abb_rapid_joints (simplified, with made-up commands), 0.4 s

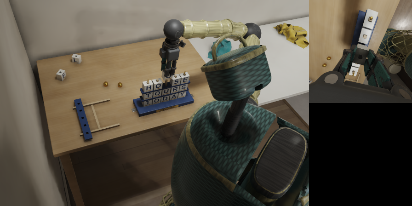R joints 101 72 104 135 -69 -105 -171, 477 -296 242, 1 0 -100, -85 53 0, 31. Torso joints 593. Base. Camera -58 623 1178, 36 -56 -75, -80 -60 6
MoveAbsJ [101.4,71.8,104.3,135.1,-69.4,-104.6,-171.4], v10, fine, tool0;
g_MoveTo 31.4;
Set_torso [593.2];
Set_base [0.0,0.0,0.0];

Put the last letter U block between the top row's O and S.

MoveAbsJ [101.1,71.9,104.0,135.3,-69.9,-104.2,-171.5], v20, fine, tool0;
g_MoveTo 20.6;
